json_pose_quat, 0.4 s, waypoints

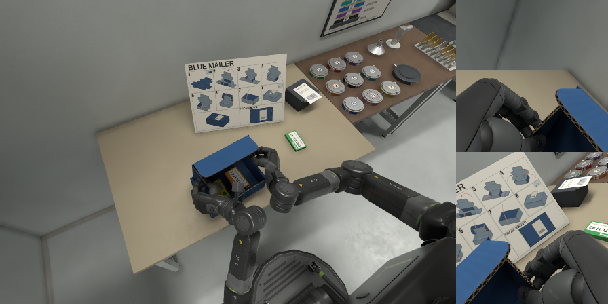R 568 -16 158, 82 28 -50, 33 -94 0, 1, tips 17 40 123, 22 57 126, 4 53 126, -12 48 120, -28 49 109. L 566 190 159, 82 -27 -50, -31 -95 -1, 0, tips 16 -39 124, 22 -56 126, 4 -52 126, -12 -47 121, -28 -49 109. Base. Camera 265 290 885, 42 -28 -86, -54 -84 1
{"right": {"position": [0.568, -0.016, 0.158], "rotation": [0.083, -0.854, -0.146, -0.492], "gripper": 0.001, "thumb": [0.017, 0.040, 0.123], "index": [0.022, 0.057, 0.126], "middle": [0.004, 0.053, 0.126], "ring": [-0.012, 0.048, 0.120], "little": [-0.028, 0.049, 0.109]}, "left": {"position": [0.566, 0.190, 0.159], "rotation": [0.076, 0.855, -0.140, 0.494], "gripper": 0.000, "thumb": [0.016, -0.039, 0.124], "index": [0.022, -0.056, 0.126], "middle": [0.004, -0.052, 0.126], "ring": [-0.012, -0.047, 0.121], "little": [-0.028, -0.049, 0.109]}, "base": [0.000, 0.000, 0.000]}

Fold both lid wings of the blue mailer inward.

{"right": {"position": [0.544, -0.020, 0.114], "rotation": [0.098, -0.881, -0.205, -0.416], "gripper": 0.000, "thumb": [0.017, 0.051, 0.119], "index": [0.020, 0.044, 0.121], "middle": [0.004, 0.047, 0.123], "ring": [-0.012, 0.047, 0.120], "little": [-0.028, 0.050, 0.109]}, "left": {"position": [0.543, 0.196, 0.114], "rotation": [0.094, 0.883, -0.193, 0.418], "thumb": [0.016, -0.053, 0.119], "index": [0.020, -0.045, 0.121], "middle": [0.005, -0.045, 0.123], "ring": [-0.012, -0.046, 0.121]}}
